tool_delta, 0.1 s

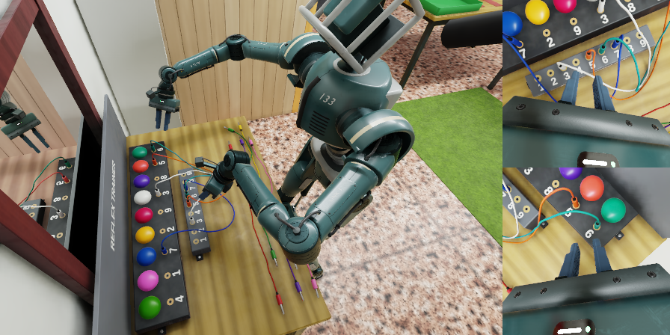R -350 794 886, -20 85 -48, -96 -7 27, 23. L -140 791 556, -53 84 6, 30 12 95, 25. Base. Camera 930, 2 76 65, 100 -2 0

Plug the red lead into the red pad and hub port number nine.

R499473474501485493501 L475477468500486513500 B500500500
